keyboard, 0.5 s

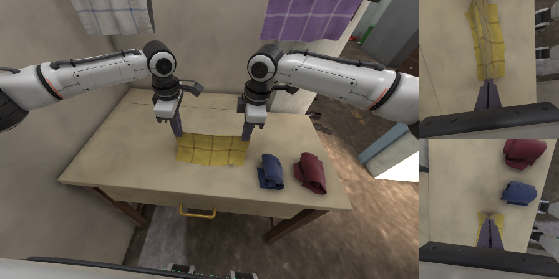R 124 403 367, 2 100 8, -11 8 -99, 2. L -111 404 389, 0 100 9, -10 9 -99, 2. Base. Head 6 49. Camera 1284, 0 75 66, 100 0 0

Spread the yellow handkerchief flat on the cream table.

R> d2 r46 w18 i6 l1 x2 L> d2 r47 w20 i6 l1 z3
